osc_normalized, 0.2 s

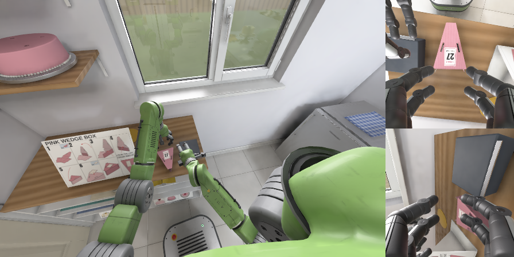R 483 -82 1016, 84 9 -54, -54 -5 -84, 35, tips 18 -25 147, 18 26 147, -18 25 147, -18 -26 147. L 539 13 1057, 5 0 -100, -3 100 0, 50, tips 19 33 147, 18 -33 146, -18 -33 147, -18 33 147. Base. Camera 106 -24 1664, 61 -20 -77, -31 -95 0

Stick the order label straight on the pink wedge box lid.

done
